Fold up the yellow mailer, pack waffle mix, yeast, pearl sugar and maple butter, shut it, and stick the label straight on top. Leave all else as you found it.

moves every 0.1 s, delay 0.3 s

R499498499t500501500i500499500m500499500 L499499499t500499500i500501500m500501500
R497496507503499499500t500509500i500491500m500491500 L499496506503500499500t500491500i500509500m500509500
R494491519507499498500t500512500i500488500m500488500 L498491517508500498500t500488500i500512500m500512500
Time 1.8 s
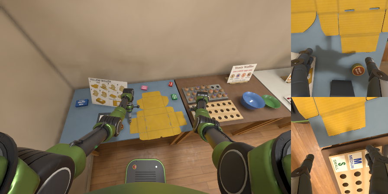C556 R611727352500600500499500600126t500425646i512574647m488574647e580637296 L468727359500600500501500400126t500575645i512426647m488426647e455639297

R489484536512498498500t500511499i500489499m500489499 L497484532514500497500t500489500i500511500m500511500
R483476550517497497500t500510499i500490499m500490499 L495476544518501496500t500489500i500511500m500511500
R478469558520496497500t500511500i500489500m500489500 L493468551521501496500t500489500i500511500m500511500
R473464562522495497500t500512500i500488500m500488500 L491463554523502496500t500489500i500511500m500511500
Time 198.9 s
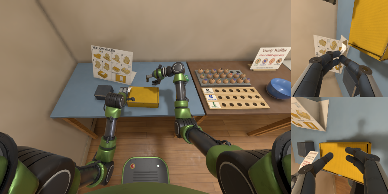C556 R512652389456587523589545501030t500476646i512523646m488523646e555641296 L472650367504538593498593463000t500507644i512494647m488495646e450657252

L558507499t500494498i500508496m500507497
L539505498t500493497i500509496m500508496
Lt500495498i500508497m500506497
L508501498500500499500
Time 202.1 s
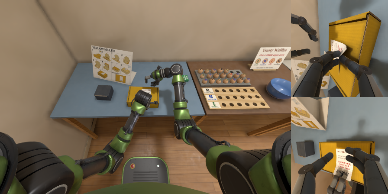C556 R508655388456587523589545501030t500476646i512523646m488523646e554642294 L503667364510559580496581441000t500507644i512495647m488495646e458655261

R490526489
R495523490
R498520492
R499517494
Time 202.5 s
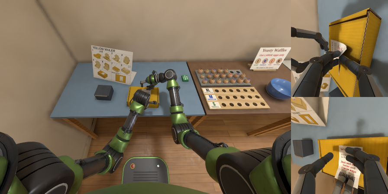C556 R500664384456587523589545501030t500476646i512523646m488523646e551645288 L502667364512559580494581441000t500507644i512495647m488495646e458655262

R500517496
R499516496m500505503 L500500499
Ri500502501m500508504 Lt500494498i500508496m500508497
Rm500511506 Lt500493497i500509495m500509496
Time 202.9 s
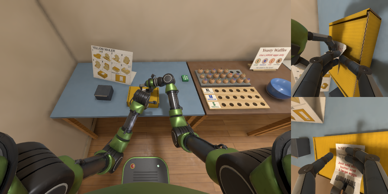C556 R499669383456587523589545501028t500476646i512523646m488519644e551647286 L502667365512559580494581441000t500507644i512495646m488494646e458655262

Ri500506502m500514506 Lt500492497i500510495m500510496
Ri500507502m500517506 Lt500491496m500510495
Ri500508502m500519507
Rm500521507 Lt500493497i500508496m500507496
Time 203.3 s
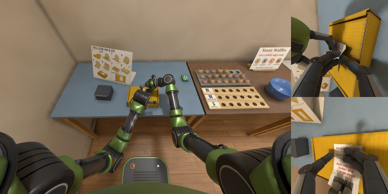C556 R500670383456587524589545502023t500476646i512518645m488514643e551647287 L502667365512559580494581441000t500507645i512495646m488494646e457655262

Ri500509503m500523508 Lt500498499i500503499m500502499
Ri500509503m500524508 Lt500501500i500499500m500499500
Ri500509503m500526508 Lt500502500i500498500m500498500
Ri500509502m500527507 Lt500503500i500496500m500497500
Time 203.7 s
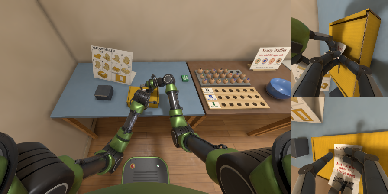C556 R500670383456587524589545502024t500476646i512520645m488514643e551647287 L502667365512559580494581441000t500507645i512495646m488494646e458655262

R497515497i500509502m500528506 Lt500504500i500495500m500495500
Rm500529506 Lt500510500i500490500m500490500
Ri500509502m500531506 Lt500510500
Rm500532506 Lt500509499
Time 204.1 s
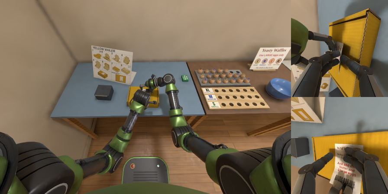C556 R500669384456587524589545502026t500476646i512522647m488516645e551647287 L502667365512559580494581441002t500511645i512492646m488492646e458655263

Ri500509502m500533506
Ri500510502m500534506
Rm500535505 Lt500501500i500499500
Rm500536505 L500498499t500499500
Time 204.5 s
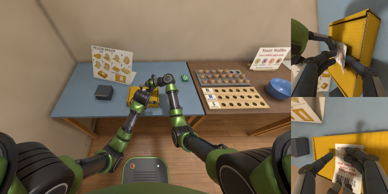C556 R500669384456587524589545502026t500476646i512522647m488517645e551647288 L502667365512559580494581441022t500522645i512484646m488483646e458655263

Rm500537505 L500498494
R498516497m500537505 L499498489t500497500
Rm500538504 L499499485t500497500
Rm500539504 L499498481t500496500
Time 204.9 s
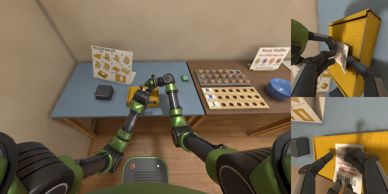C556 R499669384456587524589545502027t500476646i512523647m488517645e551647288 L502667365512559580494581441024t500524645i512483646m488483646e458655263

Rm500540504 L499498478
L499498476t500496498
Rm500541503 L499498476t500496498
Rm500542503 L498499476
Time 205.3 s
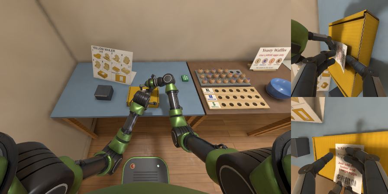C556 R499669383456587523589545501027t500476646i512523646m488517645e551647287 L502667363512558580494581442023t500522647i512483646m488483646e457655260

L498498478
Ri500509502m500543503 L499501485
L499502491t500501500
Ri500508502m500543502 L500501496500500500500
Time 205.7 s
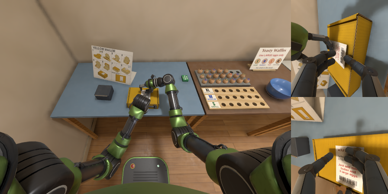C556 R499669383456587523589545501028t500476646i512524646m488519645e551647288 L502666356512559580494581442019t500518645i512483646m488483646e455656256

hold
Rm500544502
hold
Ri500507502
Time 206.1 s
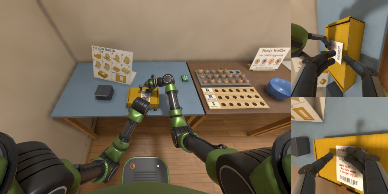C556 R499669383456587523589545501029t500476646i512524646m488519645e551647288 L502666352512559580494581442019t500519645i512483646m488483646e454657254

Rm500544502
hold
Rm500545502 L500502502
R501517501500500500500i500506502 L500503504
hold
L501503504
hold
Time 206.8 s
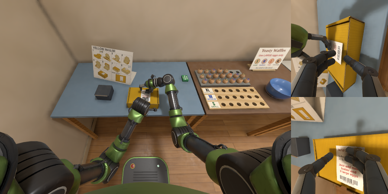C556 R499669383456587523589545501029t500476646i512524646m488519645e551647288 L502666352512559580494581442019t500519645i512483646m488483646e454657254

Ri500505502m500546501
hold
hold
R501507496 L500506497500498500500
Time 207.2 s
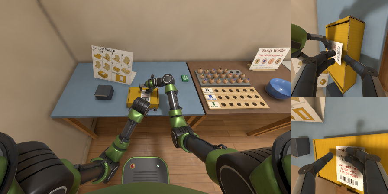C556 R499669383456587524589545501029t500476646i512524646m488520644e551647288 L502667353512559580494581442019t500519645i512483646m488483646e454657254

R500498493500498500500 L501511491500496501500
R500493498i500504502 L501518484500494502500
R502492507i500501501 L502523480500492502500
R503497518i500496499m500535501 L502528482500493502500
R503505524i500495498m500527500 L501532489500495501500
R503516522m500519500 L501528500
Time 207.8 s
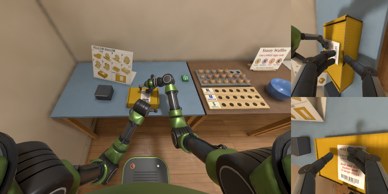C556 R498667381456587523589545502035t500476646i512528648m488529646e551647286 L502670350509559580495581441019t500519645i512483646m488483646e453657251

R502524515m500514501 L500521508
R502524508m500512502 L501512510
R500522503m500512504
R497520495m500513505 L499503505
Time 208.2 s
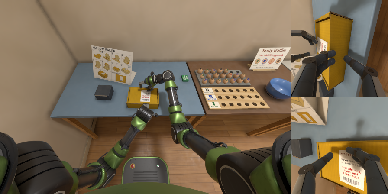C556 R499666388456587522589545502038t500476646i512524647m488538647e550643293 L502680347503559581498581441019t500519645i512483646m488483646e450657248

R495518486m500514505
R494517477m500515506
R493516471m500516506 Li500499501m500499501
R494514468
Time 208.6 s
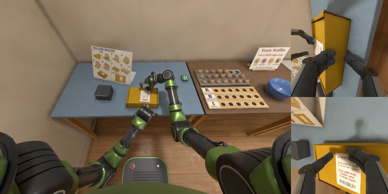C556 R499667389457587523590544502033t500476646i512523647m488528646e550643294 L502681349503559581498581441019t500519645i512483646m488483646e450657249

R496513467 Li500497502m500497502
R497512468m500526506 Lm500496502
R498511468m500528505 Li500496502
R498511468498500501500m500531505 Li500495501m500495501
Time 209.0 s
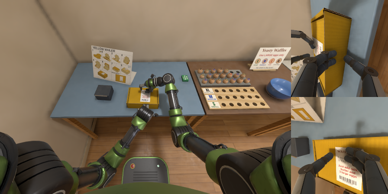C556 R499669382457587524590544503028t500476646i512523647m488518646e551647286 L502682348503559581498581441017t500519645i512485646m488485646e450657248

R498510468m500532505 Li500495501
R498510468m500533504 Lm500494501
R498510470m500535504 Li500495502m500494502
R499510476m500535504 Li500494502
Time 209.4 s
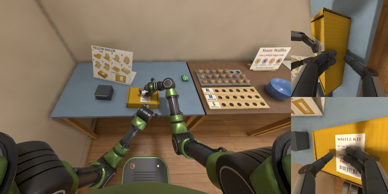C556 R498669374456586524589545503027t500476646i512523647m488516646e551651278 L502682348503559581498581441017t500519645i512485646m488485646e450657248

R499508485m500535503 L499499499500499500500
R500497491500501500500m500536503 L497495488501498500500m500494502
R503483494501504499500m500536503 L492489476502495499500m500494502
R516468495504507499500 L475483469503492499500m500497501
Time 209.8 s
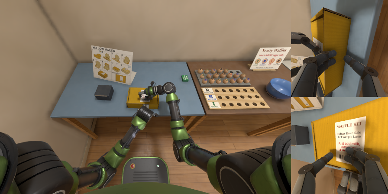C556 R498669365455586523589546502028t500476646i512523647m488519646e552653271 L502682348503559581498581441018t500519645i512484646m488484646e450657248

R531458495507511499500 L457477470504489498500i500502499m500502499
R548460494510514500500m500505499 L440475478505486498500i500503499m500504499
R560469493511516500500m500478498 L431474486506483497500i500503499
R568479492511517500500m500473497 L427475492506482497500m500502499
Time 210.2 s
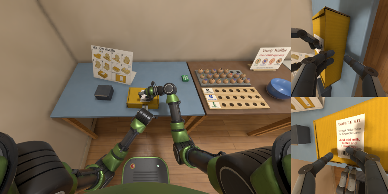C556 R499665363457586525589545500040t500476646i512523647m488542650e553654268 L500679342500558582501582442023t500519645i512479648m488479648e448657243

R571484492511517499500m500479497 L425475495507481497500
R572485492511517499500m500489498 L425476496506482498500
R571486492510515499500 L426476496506483498500
R564488493508512499500 L434478496505487499500
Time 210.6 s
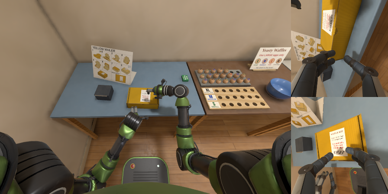C556 R519653362463582543588546489034t500476646i512523647m488530648e557656258 L477670337487553584514585449020t500519645i512482647m488482647e439656230

R553490495506509499500 L445482497504490499500
R535494496 L463488497
R519496498
hold
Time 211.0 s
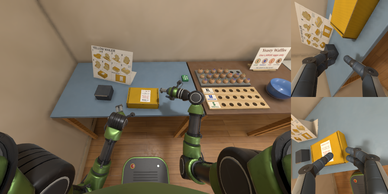C556 R540649360471577557586547481030t500476646i512523647m488523646e559657251 L454663336474549583524587457020t500519645i512482647m488483646e440655222

R502499499500501500500 L497499499
hold
hold
hold
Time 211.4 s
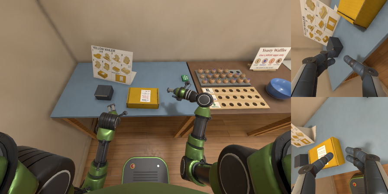C556 R547648360473576559586547479030t500476646i512523647m488523646e559657251 L447661336471548583526587459020t500519645i512482647m488483646e442655220

hold
hold
hold
hold
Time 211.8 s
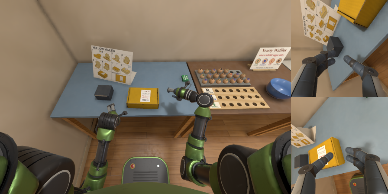C556 R547648360473576559586547478030t500476646i512523647m488523646e559657251 L447661336471547583526588459020t500519645i512482647m488483646e442655220

hold
hold
hold
hold
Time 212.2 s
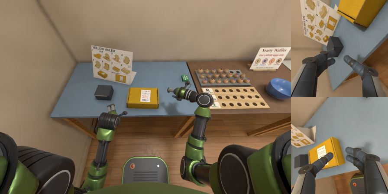C556 R547648360473576559586547478030t500476646i512523647m488523646e559657250 L447661336471547583526588459020t500519645i512482647m488483646e442655220

done
